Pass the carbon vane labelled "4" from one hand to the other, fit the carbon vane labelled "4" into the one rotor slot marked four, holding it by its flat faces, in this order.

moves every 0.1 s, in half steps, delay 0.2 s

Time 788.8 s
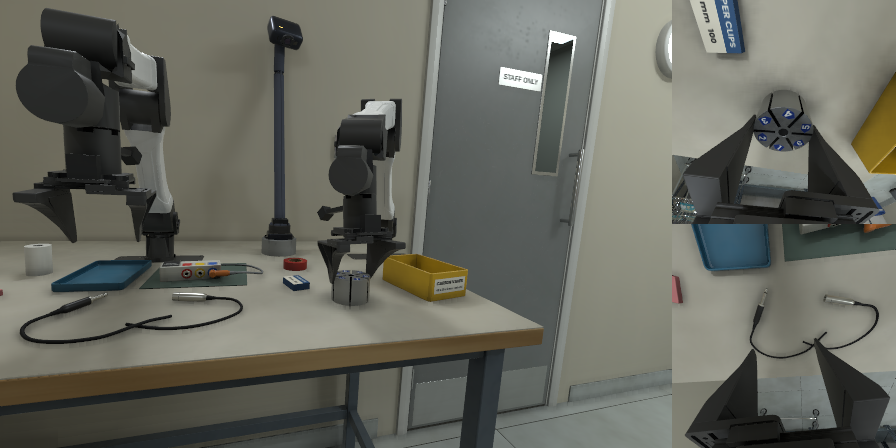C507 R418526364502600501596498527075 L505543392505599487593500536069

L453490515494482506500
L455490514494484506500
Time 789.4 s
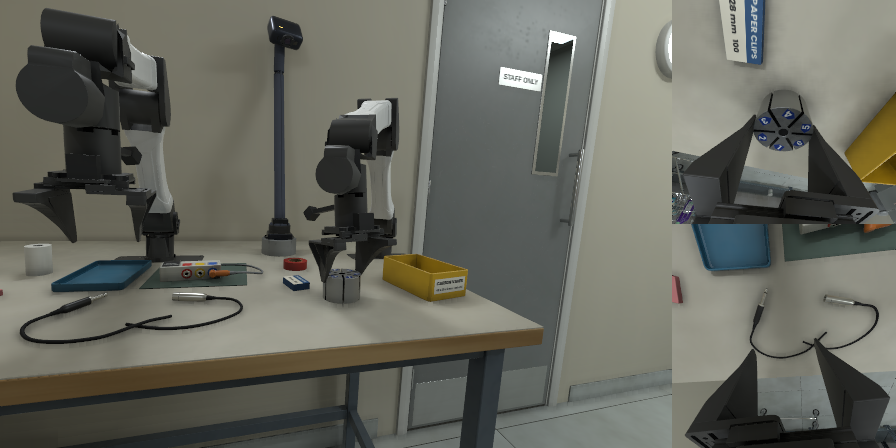C507 R418526364502600501596498527075 L500543394505599487589501545069

hold
hold
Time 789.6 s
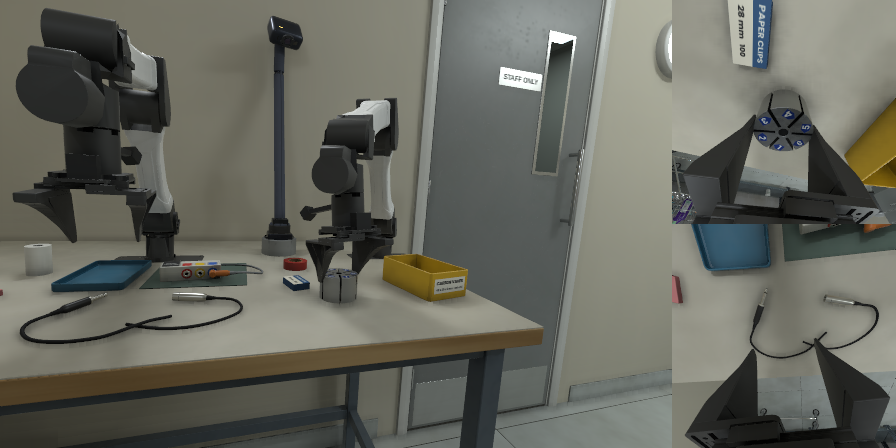C507 R418526364502600501596498527075 L499543394505599487588501547069

L481490506496498505510
hold
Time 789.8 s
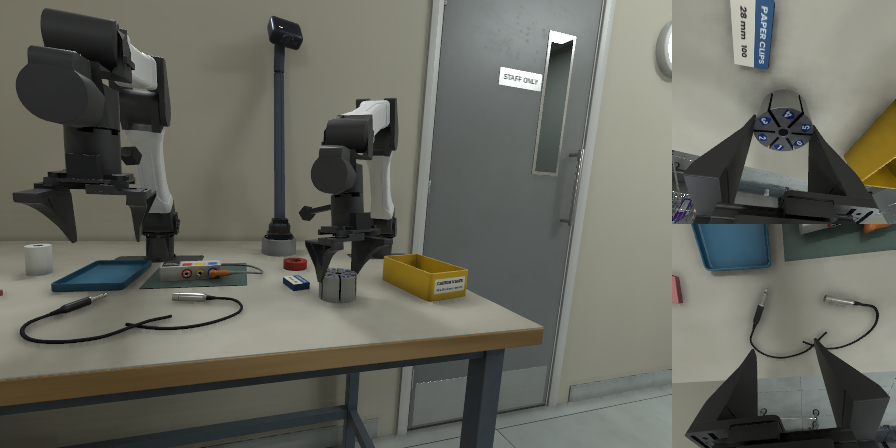C507 R418526364502600501596498527075 L499543394505599487588501547069

L481490506
hold
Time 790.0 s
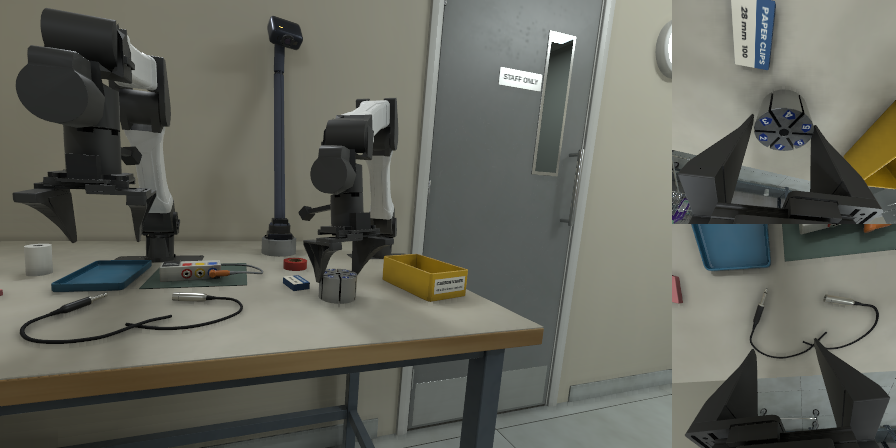C507 R418526364502600501596498527075 L499543394505599487588501547075

L493474508497500504500
L505450520503500501500
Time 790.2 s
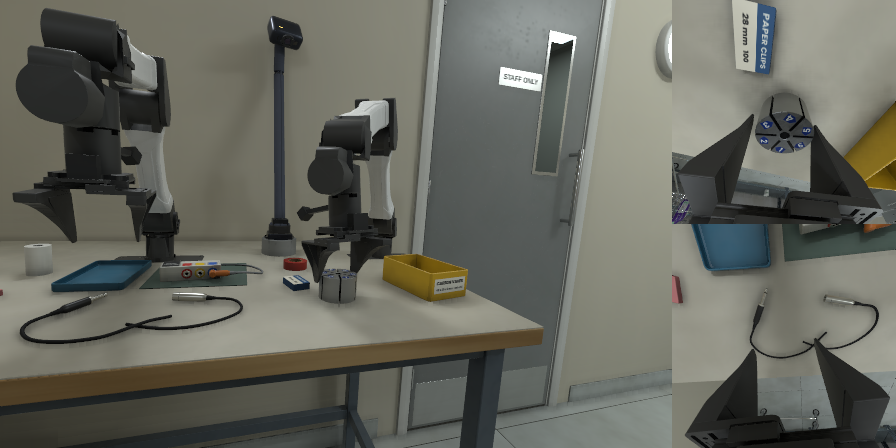C507 R418526364502600501596498527075 L498544394506599487588501547075

L508420518
L509388504495502503500
L523376480481504506500
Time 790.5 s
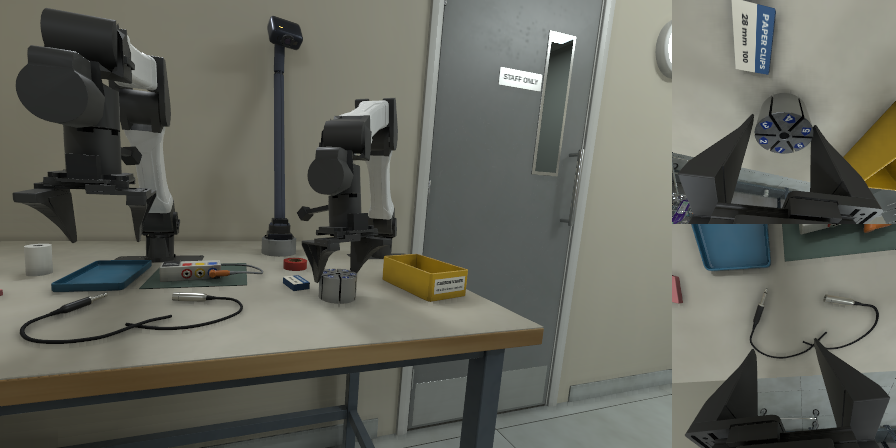C507 R418526364502600501596498527075 L499542396507599490588499547075

L552392471468510509500
L590422481465514508500
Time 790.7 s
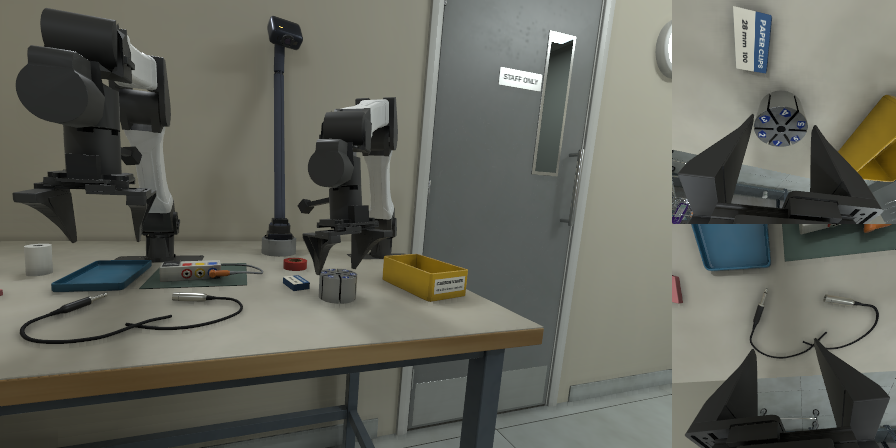C507 R418526364502600501596498527075 L499536394506599487588501547075

L627456497467514507500
L644484511470514503500
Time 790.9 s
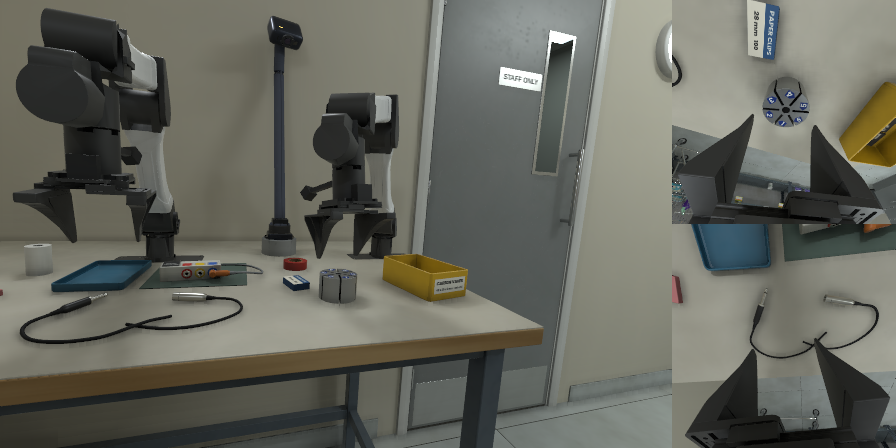C507 R418526364502600501596498527075 L504529392504598479589506546075

L643498514470514503500
L636496509465514503500
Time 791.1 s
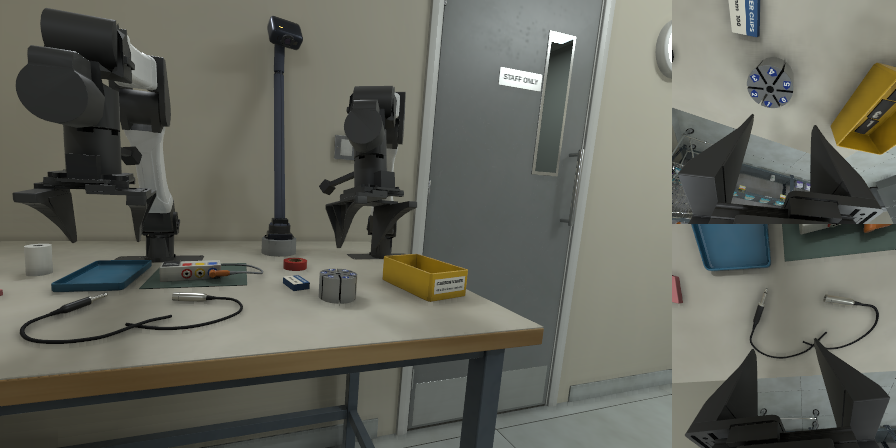C507 R418526364502600501596498527075 L516528395504597475589508546075

L630490503463512503500
L620492501463508503460
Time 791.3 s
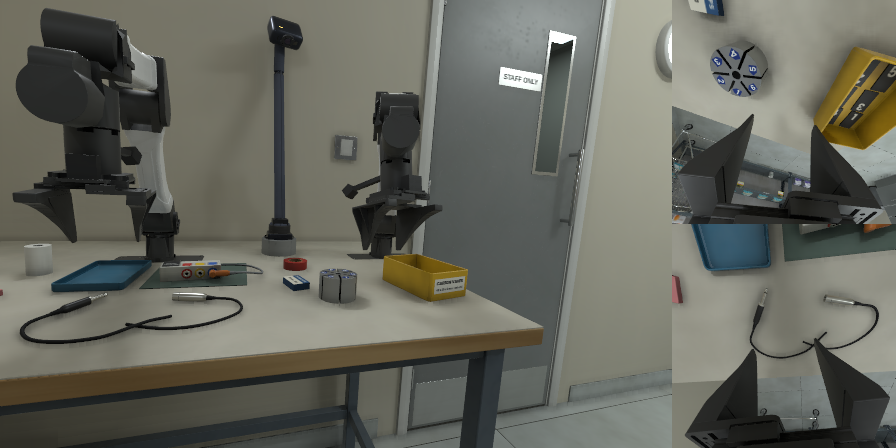C507 R418526364502600501596498527075 L527529398504596472589510545075

L600506503469504502460
L571518504478504501460
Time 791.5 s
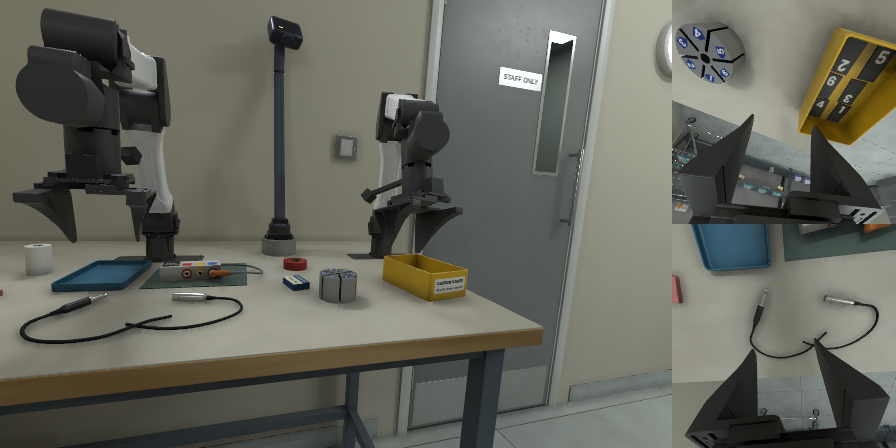C507 R418526364502600501596498527075 L537530399504594466588513545066

L538524502485506502460
L514516497489508501474
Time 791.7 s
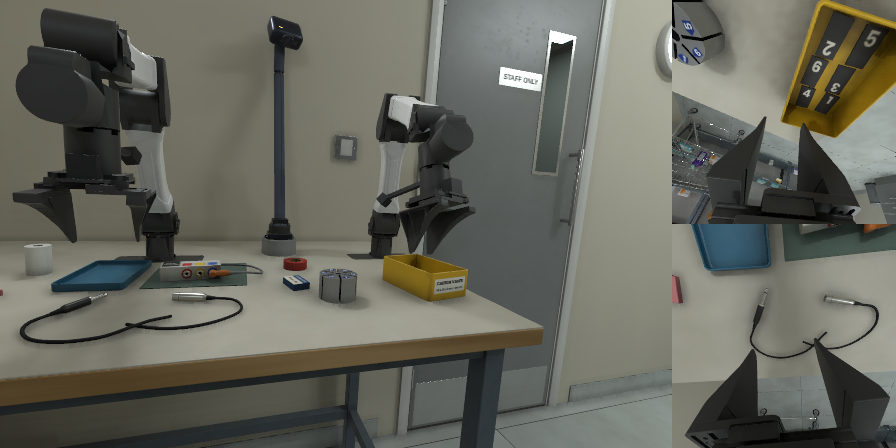C507 R418526364502600501596498527075 L546532401504592462587515546015

L502504492
hold
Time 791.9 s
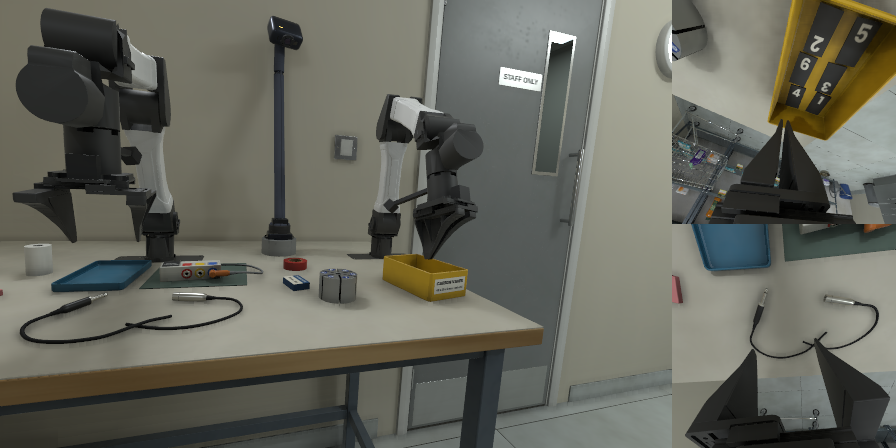C507 R418526364502600501596498527075 L547534402504592462588515545000

hold
L499492494491504500500
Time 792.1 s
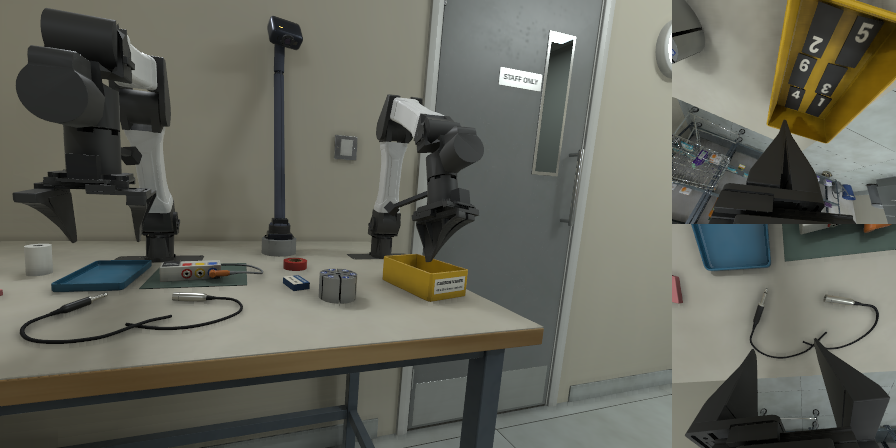C507 R418526364502600501596498527075 L547534401503592461588516544000

hold
hold
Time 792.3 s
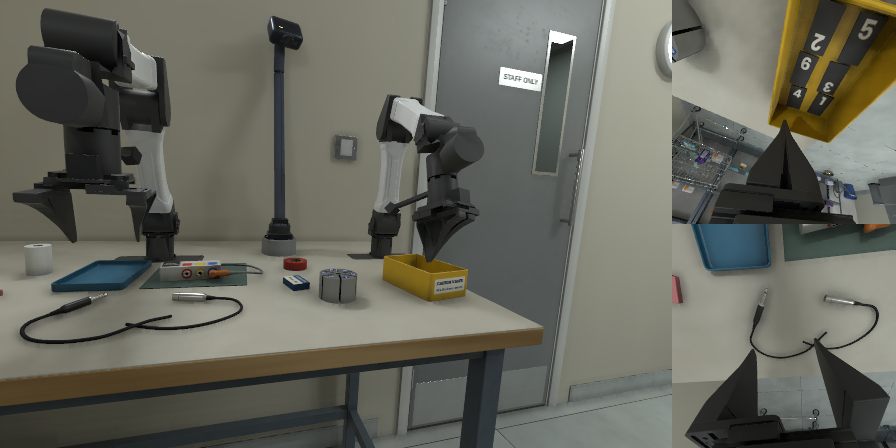C507 R418526364502600501596498527075 L547534401503592460588516544000

L494512481488502507500
L489534467484500512500
L485560469486500515500
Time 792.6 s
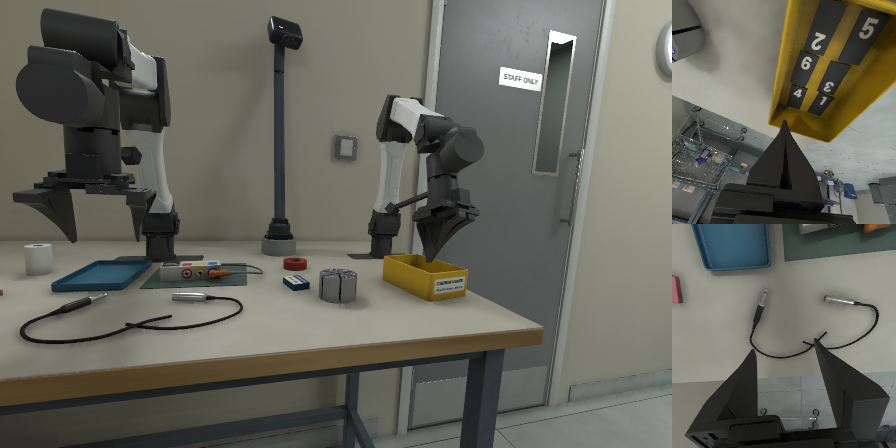C507 R418526364502600501596498527075 L546534401503592460588516544000

L484580479489500518500
L486586487
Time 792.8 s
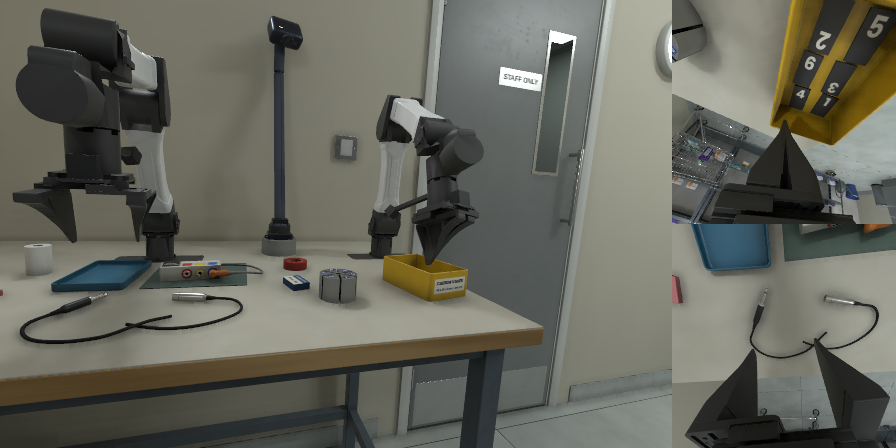C507 R418526364502600501596498527075 L545538399500590456588520542000

L490584494498498513500
L494566497499500510500
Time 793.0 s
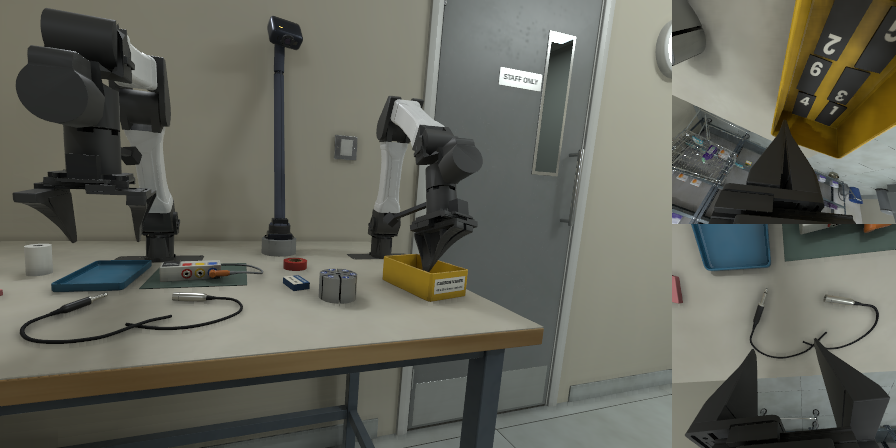C507 R418526364502600501596498527075 L544545399497590457588523542000

L499548494497502506500
L504532495
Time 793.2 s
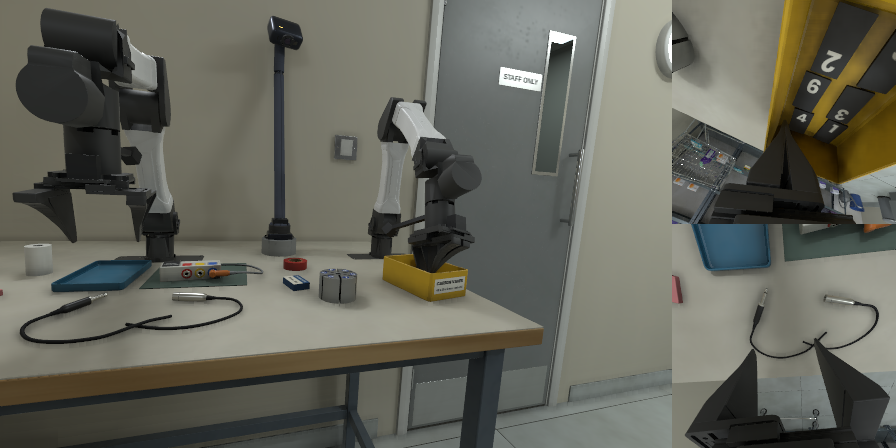C507 R418526364502600501596498527075 L544548400496590458588523542000

L506524499497502504500
L507522501
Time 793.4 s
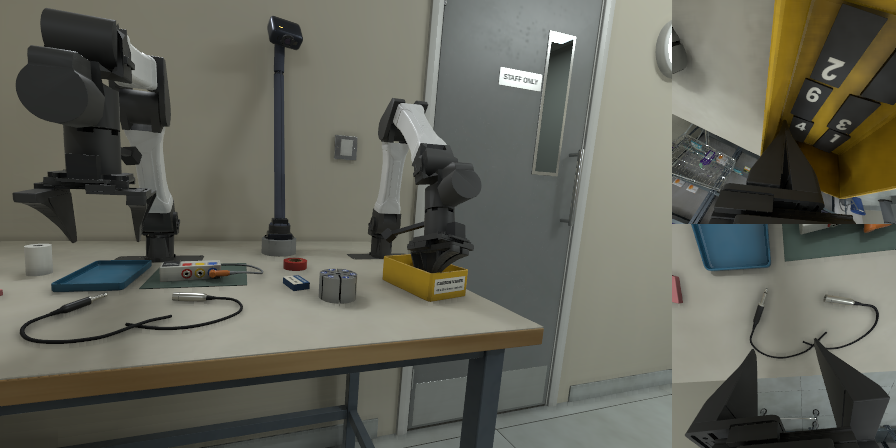C507 R418526364502600501596498527075 L544550400495590457588525542000

hold
hold
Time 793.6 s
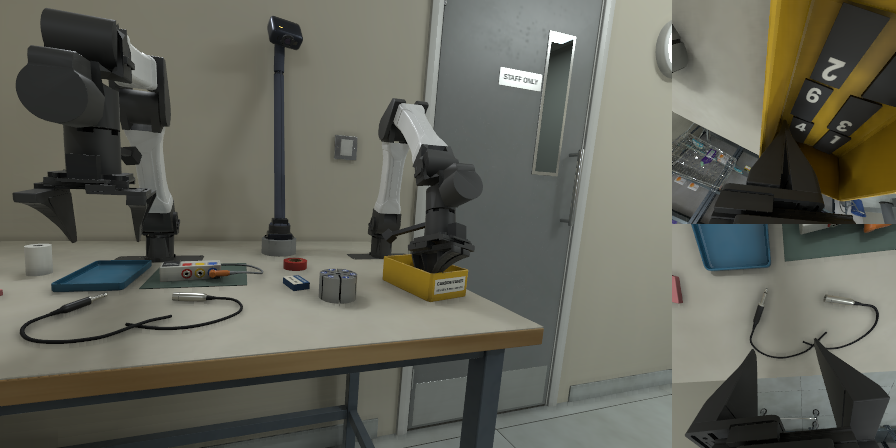C507 R418526364502600501596498527075 L544550399494590456587526541000

hold
hold
hold
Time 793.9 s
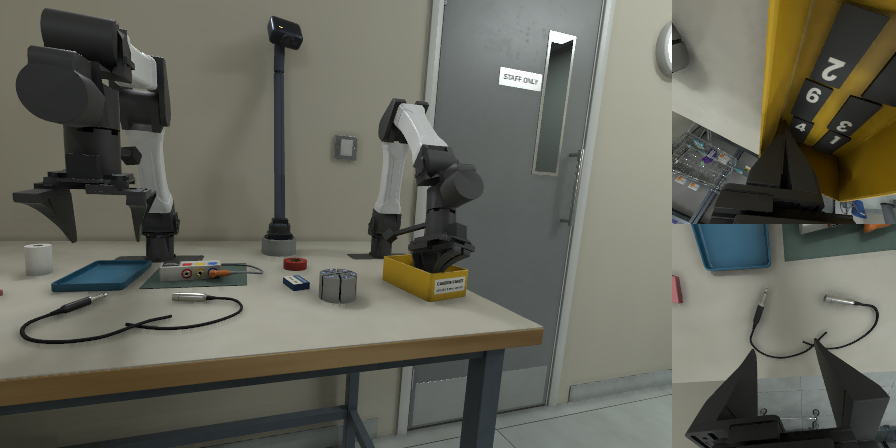C507 R418526364502600501596498527075 L544550399494590456587526541000

hold
L507508501497502499500
L507494501494504501500
L508492502
L512492505
L511496512497502499500
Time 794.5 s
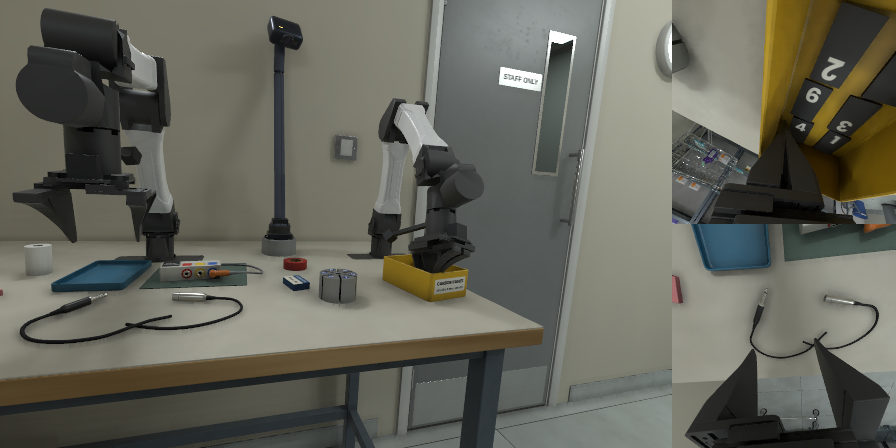C507 R418526364502600501596498527075 L544549399493589456587527540000

L511494519500502500500
L513482520503502494500
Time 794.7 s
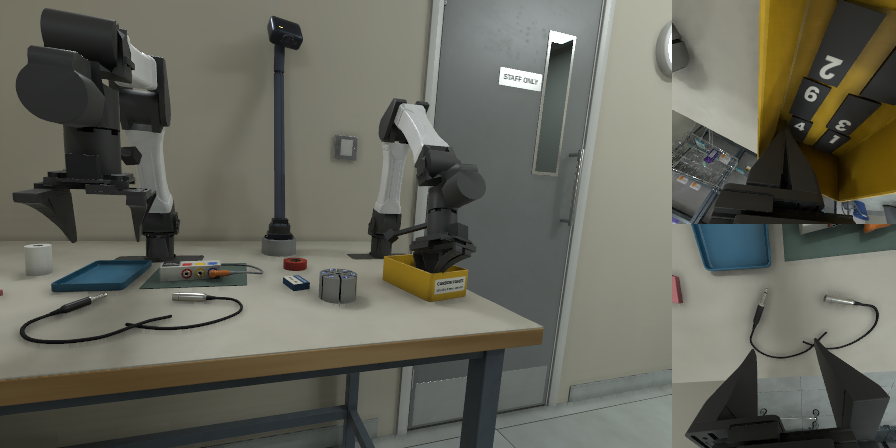C507 R418526364502600501596498527075 L545549400493589455587527540000

L518472520508500486500
L520480523517500481500
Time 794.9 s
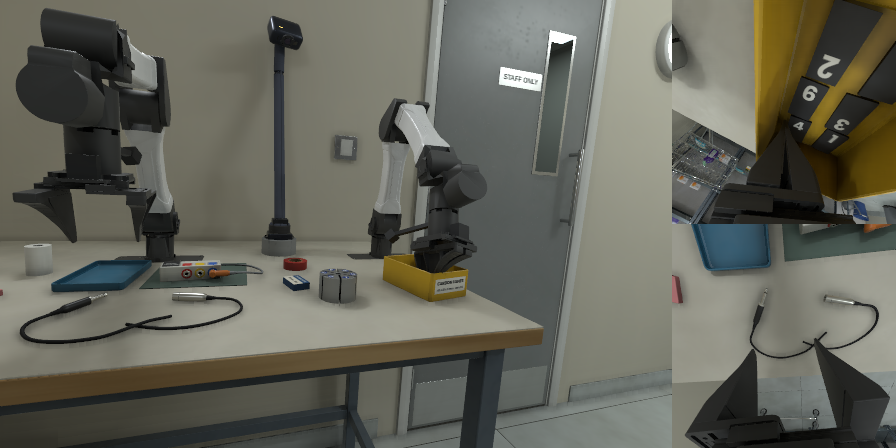C507 R418526364502600501596498527075 L545549400493589456587527540000

L522492522525502479500
L523494517526502476500
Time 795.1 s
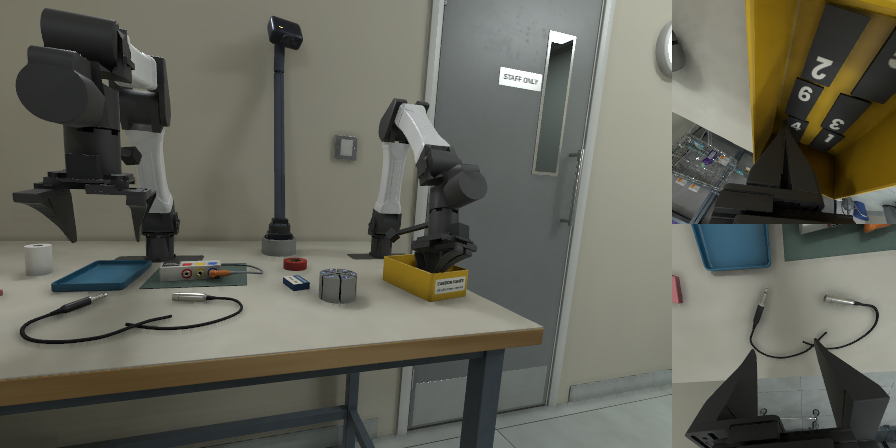C507 R418526364502600501596498527075 L545549402495591459588524541000

L519500517527504475500
L513508520530504476500
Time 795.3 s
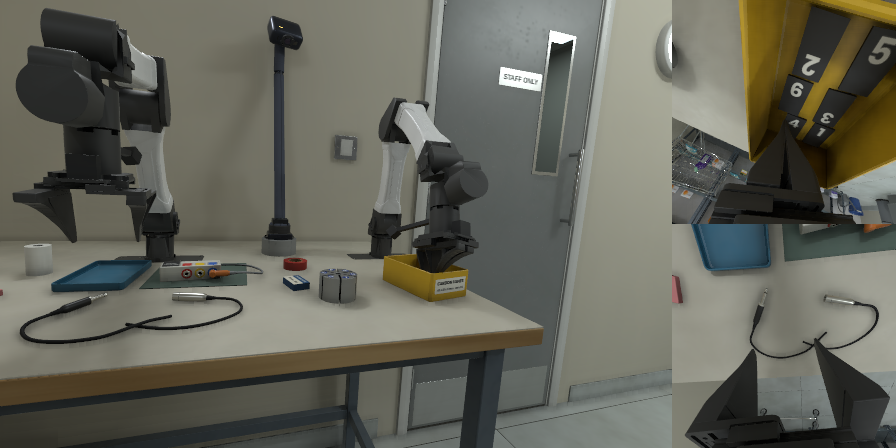C507 R418526364502600501596498527075 L547547402499592461589519542000

L511510519529504479500
L510506513524504482500
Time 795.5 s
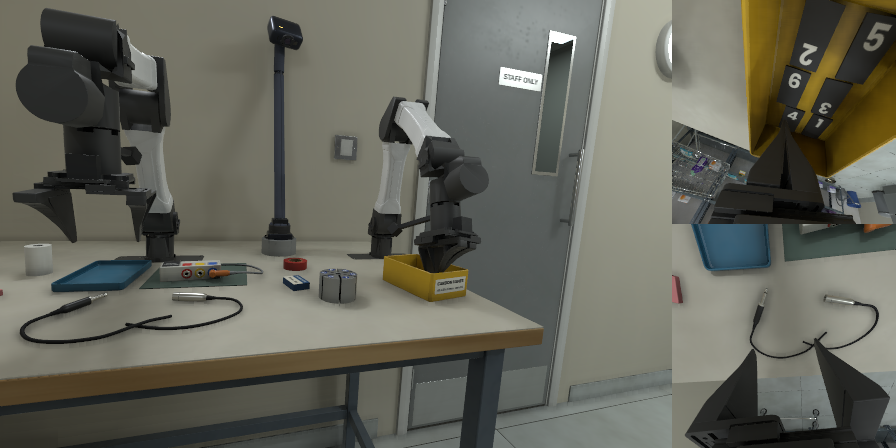C507 R418526364502600501596498527075 L548548402504594467590511543000

hold
hold
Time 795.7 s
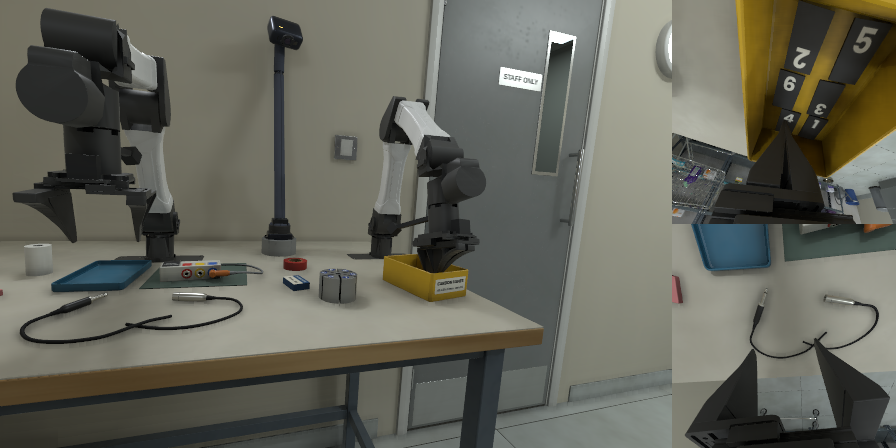C507 R418526364502600501596498527075 L548548403507595471590507543000

L506504506511504491532
hold
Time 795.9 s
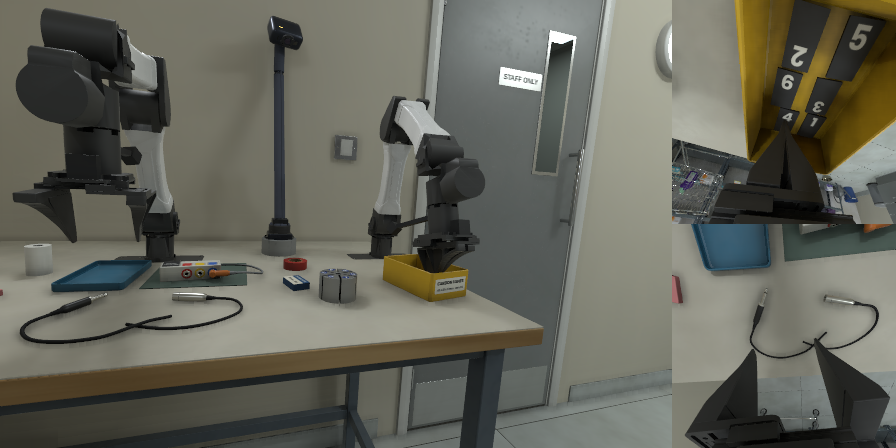C507 R418526364502600501596498527075 L549548403509596473590504543000

hold
hold
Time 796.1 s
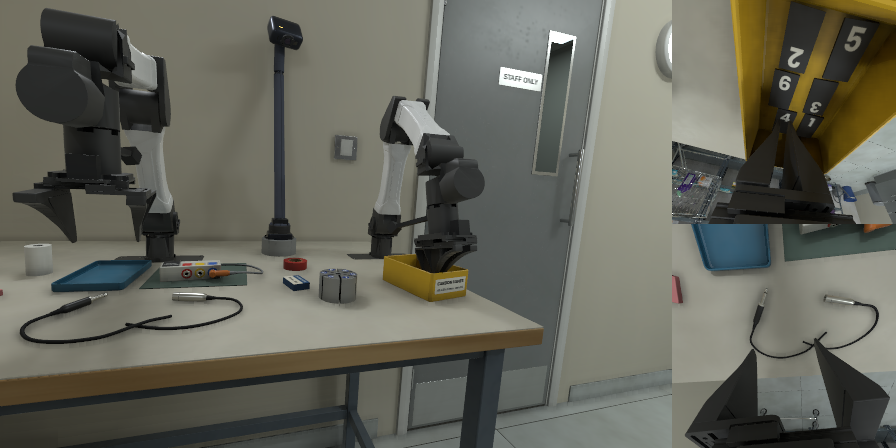C507 R418526364502600501596498527075 L549548404509596474590503543031

hold
hold
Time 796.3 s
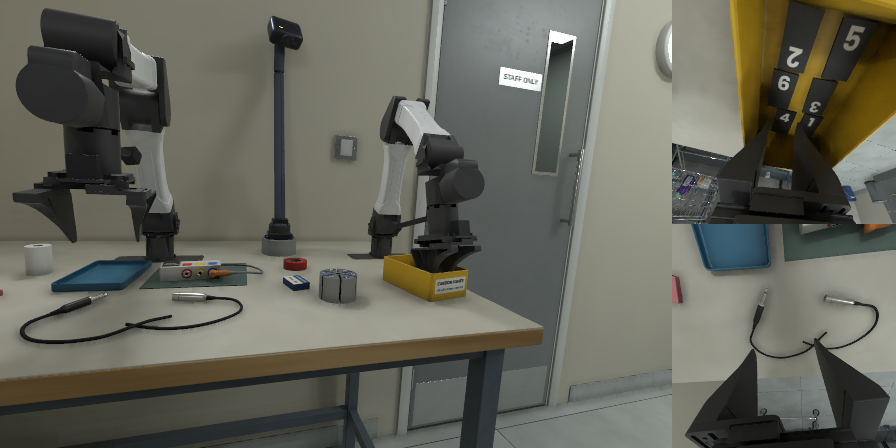C507 R418526364502600501596498527075 L549548404510596475590502543032

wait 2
L501510502506498503500
L501518502509494509500
L500530500508492509500
L499540498505494509500
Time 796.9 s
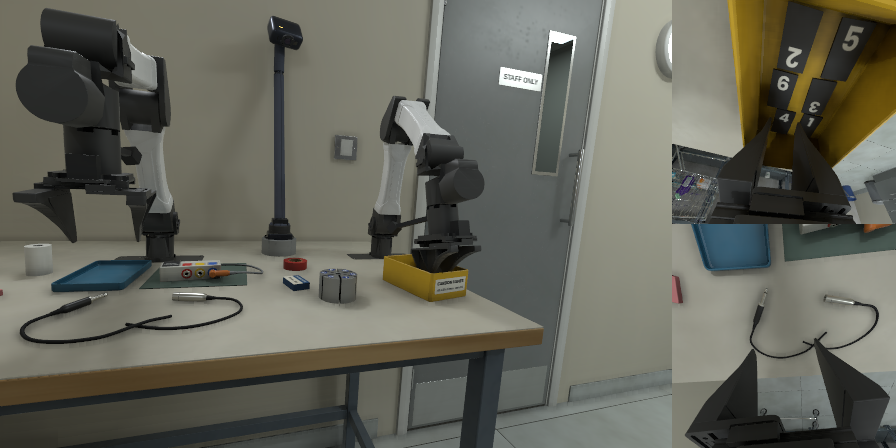C507 R418526364502600501596498527075 L549549404509597476590502543032

L499536498
L501532497
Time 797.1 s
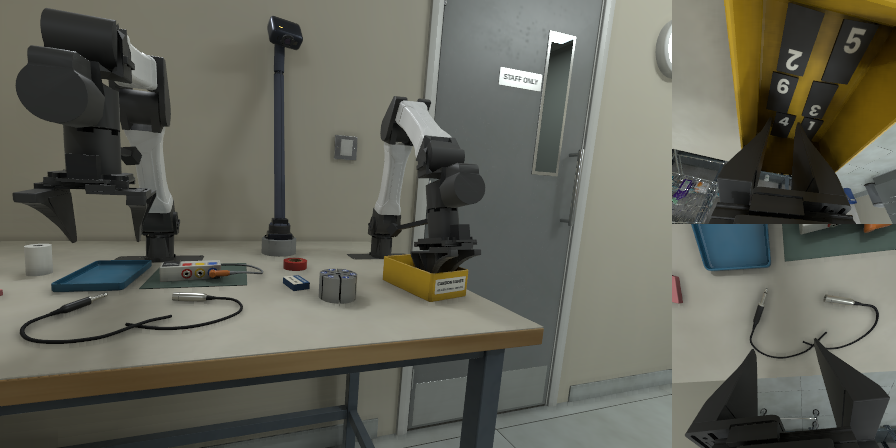C507 R418526364502600501596498527075 L549551404508597477590502544032

hold
L501532497500496504489
hold
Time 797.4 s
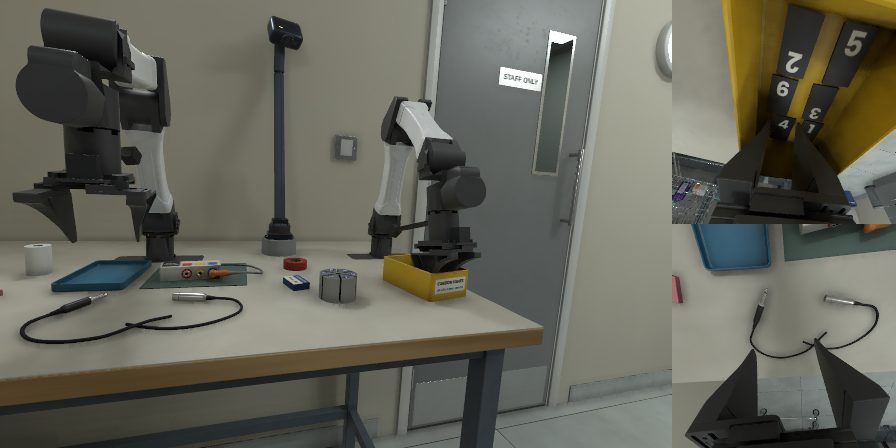C507 R418526364502600501596498527075 L549551404508597477590503544032

hold
hold
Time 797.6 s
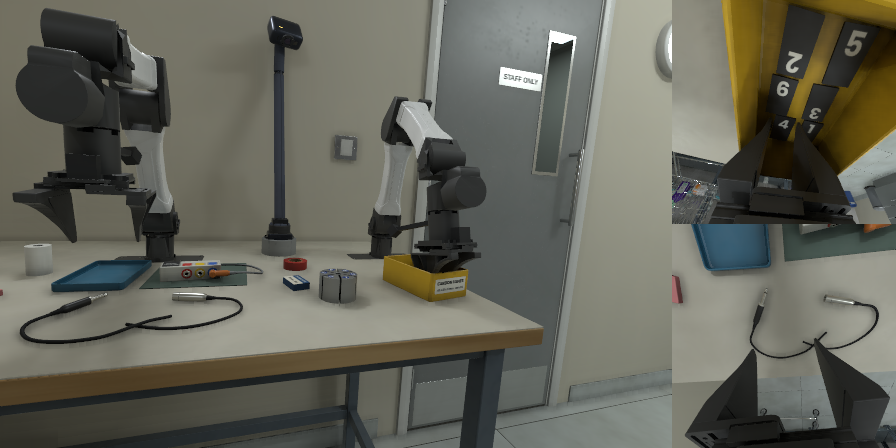C507 R418526364502600501596498527075 L549551404508597477590503544024

hold
L499530498500496504496
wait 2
R520502495499502494460 L498492508502500503500
R542504493500502488460 L497456515504502503500
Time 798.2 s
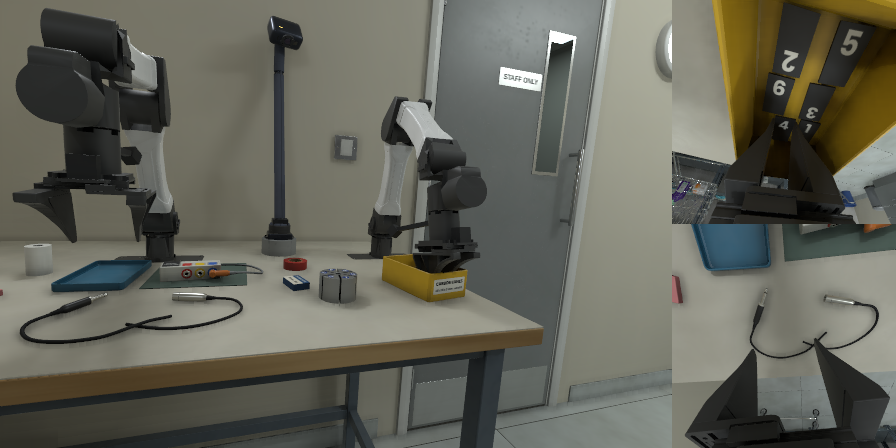C507 R418526364502600501596498527075 L549551404508597477590503544024

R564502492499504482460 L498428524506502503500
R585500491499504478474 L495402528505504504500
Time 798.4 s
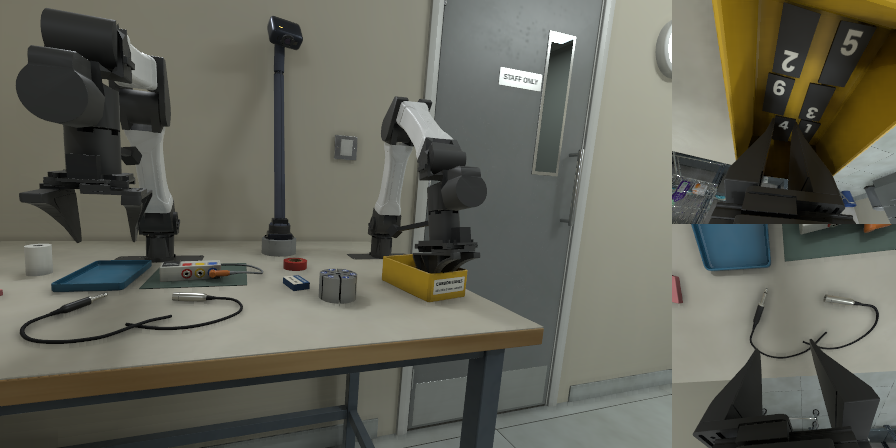C507 R419526364503600501596497527032 L549550405508597478590503544024

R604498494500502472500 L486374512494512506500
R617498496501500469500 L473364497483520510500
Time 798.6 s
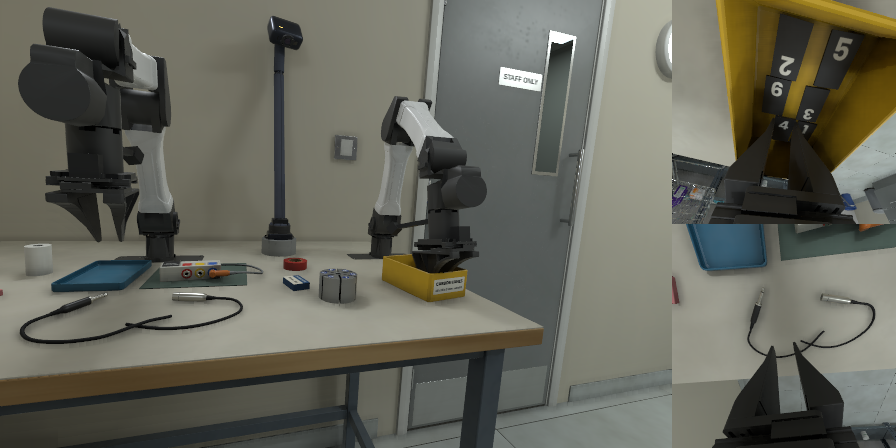C507 R423525364507600500596493527017 L549545406507598480590502544024

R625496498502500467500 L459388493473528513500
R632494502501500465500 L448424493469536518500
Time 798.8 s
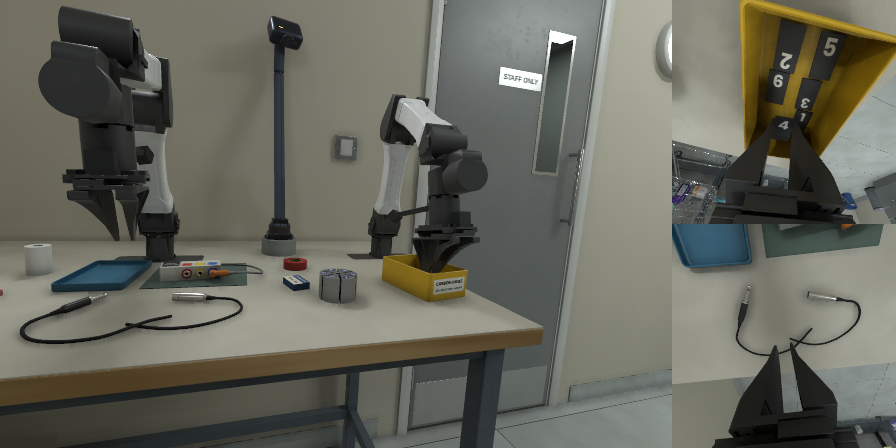C507 R428524365511599500596489527017 L549538405507597477591504542025

R636492509503500464500 L442456498467542519500
R636490513505498465500 L434478501466548521500
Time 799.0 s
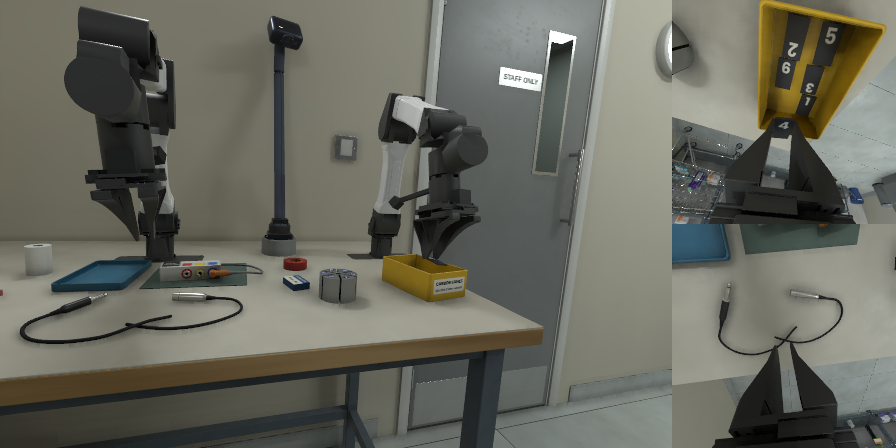C507 R438524366519598501594482529017 L546529404501595467593511534024

R634486519507498464500 L433488499464550522500
R631482521510498465500 L432484493460552523500
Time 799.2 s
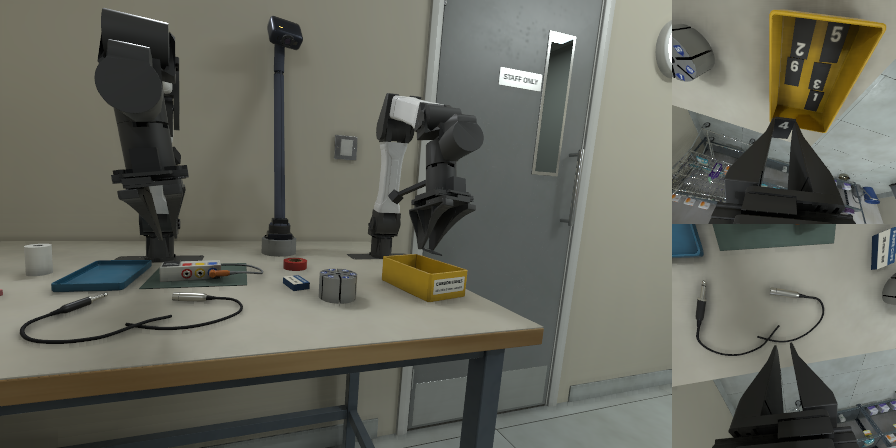C507 R446522367525597502592475530017 L542529405494593463595516525024

R628478527510498465500 L433476487457552522500
R628476531513496465500 L432470485454552521500
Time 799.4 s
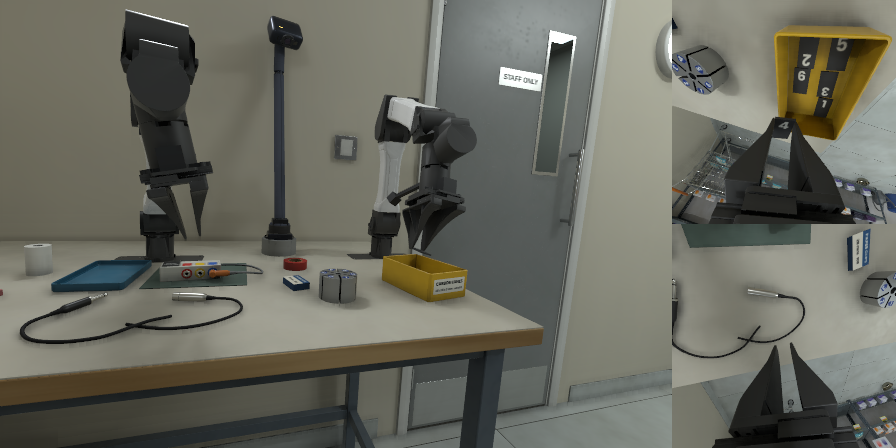C507 R454521370532595504590469531017 L538529406485590459596522515024

R628474536514494467500 L430468486454552521500
R626474541515494466500 L431470491454552521500
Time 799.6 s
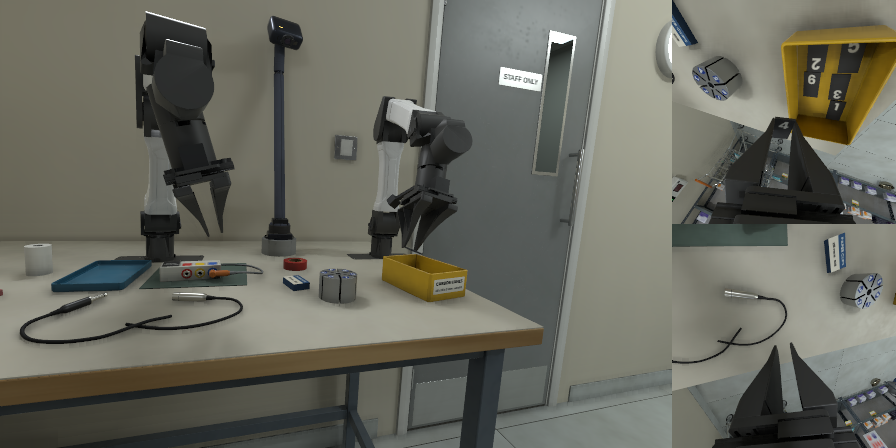C507 R462519372538592507587462531017 L534528406477585453596528503024

R622472546516494468500 L430470494455550523500
R617472553519494469500 L429470496455550523500
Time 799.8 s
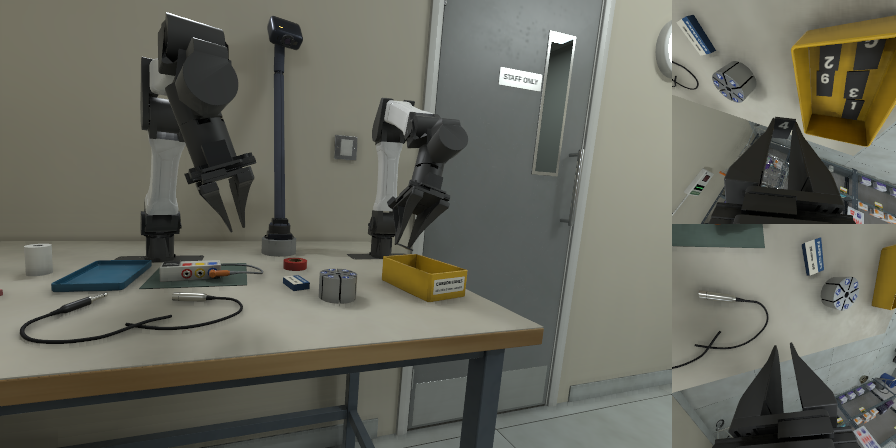C507 R470517375543590510584456532017 L530527406468580449594532491024

R615468554520492470500 L431470495455550523500
R614466555520492470500 L431468495454552521500
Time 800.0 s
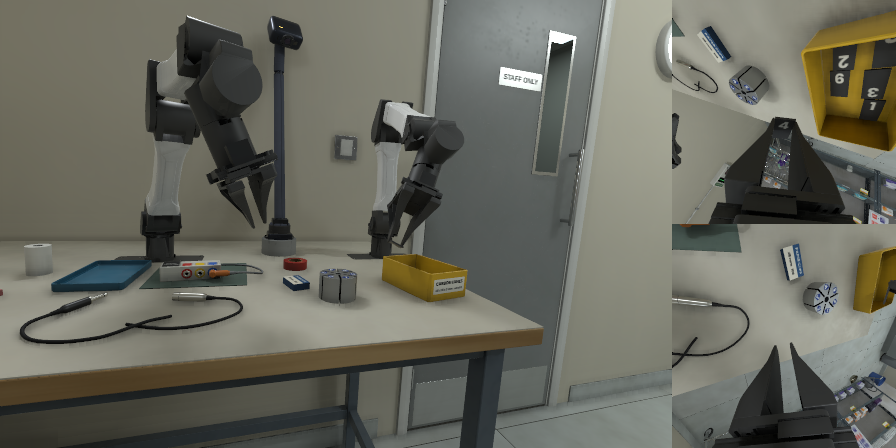C507 R475515379547587513581451532017 L527526406462576447592535483024

R611466559521490472500 L432468497454552521500
R605466565521490472500 L433468499456550520500
